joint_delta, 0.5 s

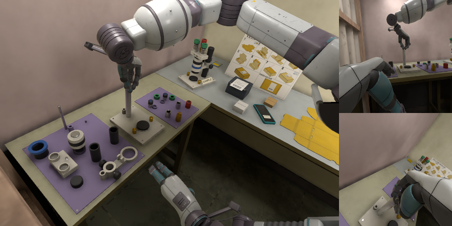R joints 130 33 -109 95 79 -107 148, 766 -203 183, 1 1 -100, 2 -100 -1, 8, tips 9 42 150, 34 75 154, 8 67 151. L joints 1 12 -12 141 28 -42 9, 458 18 31, 32 -60 -73, -89 9 -46, 119, tips 21 14 152, 30 -130 154, 6 -130 154. Torso joints 421. Base. Camera 402 366 636, 22 -72 -65, -91 -39 13

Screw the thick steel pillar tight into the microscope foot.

R553488451499546526494528t515484503i500510500m501517503 L500500500502500499500500t500500500i500500500m500500500 T499 B500500500
